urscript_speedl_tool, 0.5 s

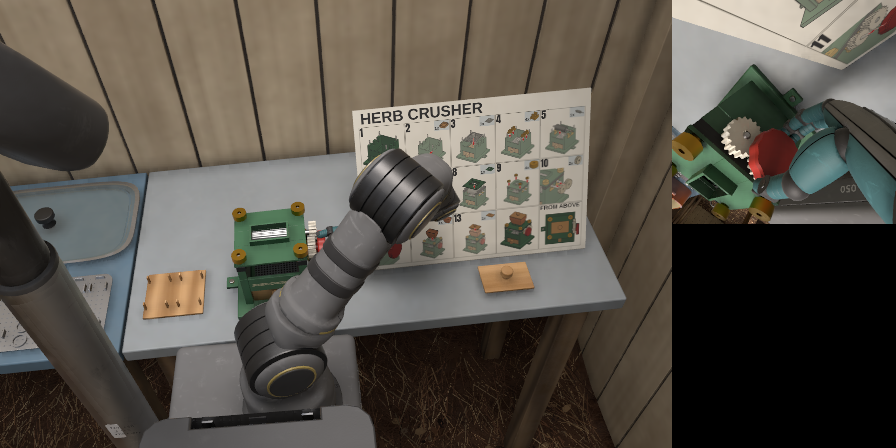R -64 852 705, -100 1 -9, 1 100 1, 49, tips 13 9 104, 18 69 105, 4 71 105. Base. Camera 956, -4 75 66, 100 5 0

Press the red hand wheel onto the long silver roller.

speedl(in_tool([0.000, -0.001, -0.015, 0.00, 0.00, 0.00]), a=5)
rq_move(147)
set_thumb([-0.002, 0.000, -0.002])
set_index([0.000, 0.000, 0.000])
set_middle([0.000, 0.000, 0.000])
set_base([0.000, 0.000, 0.000])
